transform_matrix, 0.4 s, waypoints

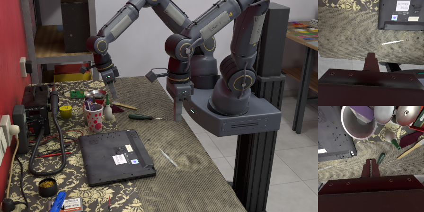R 484 -50 147, -26 0 -97, 0 -100 0, 3. L 340 384 233, 0 1 -100, 0 -100 -1, 0. Base. Camera 653 1405 747, -22 -89 -41, -97 24 1
right matrix: 0.965 0.003 -0.261 0.484 0.002 -1.000 -0.004 -0.050 -0.261 0.004 -0.965 0.147; gripper: 0.003
left matrix: 1.000 -0.001 -0.002 0.340 -0.001 -1.000 0.007 0.384 -0.002 -0.007 -1.000 0.233; gripper: 0.000
base: 0.000 0.000 0.000

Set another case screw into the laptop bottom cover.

right matrix: 0.966 0.003 -0.259 0.492 0.003 -1.000 0.000 0.088 -0.259 -0.001 -0.966 0.096; gripper: 0.000
left matrix: 1.000 -0.002 -0.002 0.340 -0.002 -1.000 0.007 0.384 -0.002 -0.007 -1.000 0.233
